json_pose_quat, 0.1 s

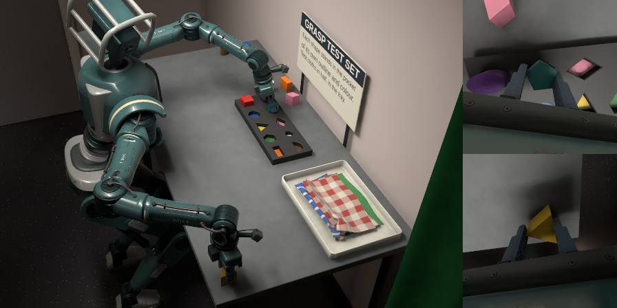R 170 -666 38, 0 1 -100, 7 -100 -1, 41. L 589 -4 45, 29 -10 -95, -30 -95 1, 40. Base. Camera -117 -1516 1247, 25 71 -66, 94 -33 0
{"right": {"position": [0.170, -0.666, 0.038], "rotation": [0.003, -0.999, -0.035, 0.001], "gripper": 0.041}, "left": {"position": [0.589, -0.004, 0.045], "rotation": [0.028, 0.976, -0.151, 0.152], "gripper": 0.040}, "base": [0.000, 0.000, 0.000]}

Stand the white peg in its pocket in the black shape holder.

{"right": {"rotation": [0.003, -0.999, -0.036, 0.000], "gripper": 0.031}, "left": {"position": [0.589, -0.004, 0.044], "rotation": [0.030, 0.977, -0.151, 0.148], "gripper": 0.054}}
